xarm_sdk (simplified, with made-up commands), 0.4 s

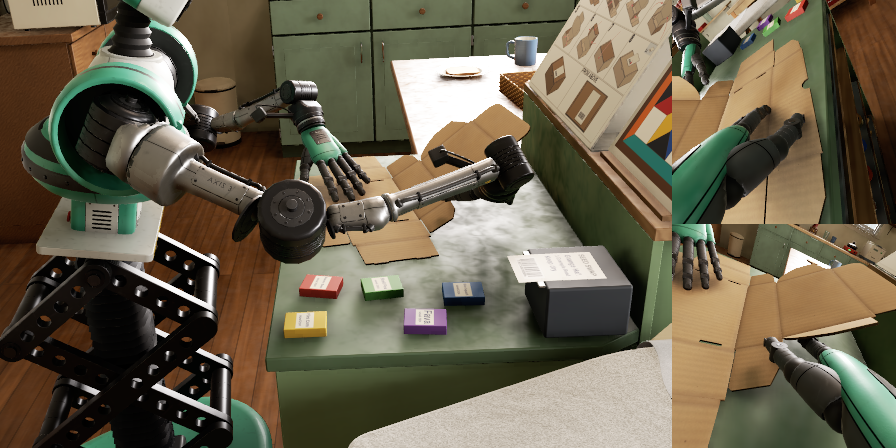R 609 -171 5, -20 18 -96, 32 94 11, 47, tips 69 88 87, 31 144 96, 6 156 99, -23 148 94, -49 123 83. L 389 117 -22, 2 -5 -100, -35 93 -5, 51, tips 69 -86 86, 34 -145 94, 6 -159 95, -23 -147 94, -49 -124 82. Base. Camera 271 -1309 567, 9 90 -42, 99 -12 -5
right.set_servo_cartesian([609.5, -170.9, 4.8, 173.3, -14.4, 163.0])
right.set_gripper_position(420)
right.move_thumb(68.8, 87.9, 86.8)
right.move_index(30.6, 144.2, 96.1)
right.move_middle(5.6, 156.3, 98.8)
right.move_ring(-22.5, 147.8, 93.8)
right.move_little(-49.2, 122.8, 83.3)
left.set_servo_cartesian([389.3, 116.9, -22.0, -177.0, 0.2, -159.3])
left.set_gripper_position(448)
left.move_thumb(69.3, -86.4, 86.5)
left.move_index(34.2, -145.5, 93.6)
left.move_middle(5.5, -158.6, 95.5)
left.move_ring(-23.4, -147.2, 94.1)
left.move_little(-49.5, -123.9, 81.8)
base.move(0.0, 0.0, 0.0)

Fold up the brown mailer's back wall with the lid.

right.set_servo_cartesian([565.1, -167.8, 22.3, 170.4, -31.1, 169.8])
right.set_gripper_position(429)
right.move_thumb(68.9, 88.1, 86.2)
right.move_index(38.2, 148.9, 86.8)
right.move_middle(6.1, 157.5, 97.6)
right.move_ring(-22.5, 147.9, 93.7)
right.move_little(-49.5, 124.0, 81.5)
left.set_servo_cartesian([387.5, 121.9, -36.6, -182.1, 0.0, -159.4])
left.set_gripper_position(309)
left.move_thumb(65.4, -86.2, 90.6)
left.move_index(33.4, -143.5, 96.8)
left.move_middle(5.6, -139.4, 114.7)
left.move_ring(-21.4, -145.2, 97.1)
left.move_little(-49.8, -123.5, 82.2)
base.move(0.0, 0.1, 0.0)
